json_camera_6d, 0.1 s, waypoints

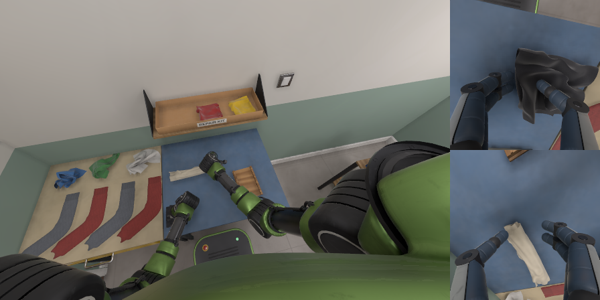R -74 111 1003, -1 48 88, -6 87 -48, 55, tips 0 -36 145, 12 35 147, -12 35 147. L -241 375 934, -3 53 85, -96 23 -18, 37, tips 0 28 145, 12 -27 147, -12 -27 147. Base. Camera 1789, 0 -53 -85
{"right": {"position": [-0.074, 0.111, 1.003], "rotation": [0.998, 0.062, -0.022, -0.065, 0.875, -0.480], "gripper": 0.055, "thumb": [0.000, -0.036, 0.145], "index": [0.012, 0.035, 0.147], "middle": [-0.012, 0.035, 0.147]}, "left": {"position": [-0.241, 0.375, 0.934], "rotation": [0.294, 0.813, -0.503, -0.956, 0.234, -0.179], "gripper": 0.037, "thumb": [0.000, 0.028, 0.145], "index": [0.012, -0.027, 0.147], "middle": [-0.012, -0.027, 0.147]}, "base": [0.000, 0.000, 0.000]}

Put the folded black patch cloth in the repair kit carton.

{"right": {"position": [-0.074, 0.110, 1.002], "rotation": [0.998, 0.062, -0.023, -0.065, 0.875, -0.480], "gripper": 0.054, "thumb": [0.000, -0.037, 0.146], "index": [0.012, 0.035, 0.147], "middle": [-0.012, 0.035, 0.147]}, "left": {"position": [-0.241, 0.376, 0.934], "rotation": [0.293, 0.813, -0.503, -0.956, 0.234, -0.179], "gripper": 0.036, "thumb": [0.000, 0.026, 0.145], "index": [0.012, -0.025, 0.147], "middle": [-0.012, -0.025, 0.147]}, "base": [0.000, 0.000, 0.000]}
